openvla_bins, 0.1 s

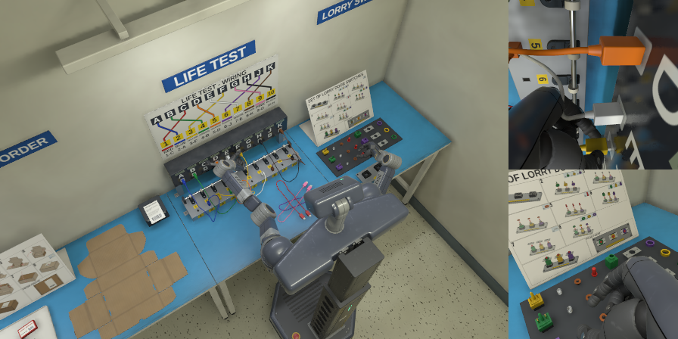R 546 -86 2025, -58 26 78, 32 -80 50, 12, tips 15 28 124, 15 66 125, 7 43 74, -10 40 66, -21 39 60. L -80 -80 2059, 34 -73 60, -14 -67 -73, 2, tips 11 -36 123, 16 -60 126, 6 -45 63, -10 -42 56, -22 -41 51. Base. Camera 1855, -5 -54 -84

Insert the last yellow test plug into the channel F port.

128 128 128 128 128 128 29 128 128 128 128 128 128 128 128 128 128 128 128 128 128 128 127 126 128 125 129 127 0 128 128 128 128 128 128 128 128 128 128 128 128 128 128 128 128 128 128
